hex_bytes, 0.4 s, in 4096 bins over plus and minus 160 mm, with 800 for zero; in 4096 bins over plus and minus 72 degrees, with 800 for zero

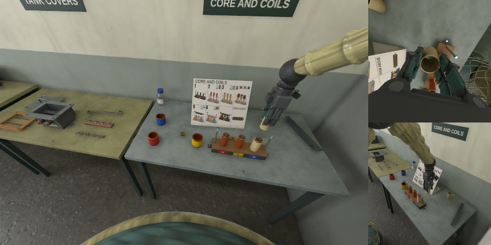R 396 455 510, 0 100 0, -18 1 -98, 39. Base. Camera 640, 0 68 73, 100 0 0

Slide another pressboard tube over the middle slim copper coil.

453A52786800800800ACB800800800
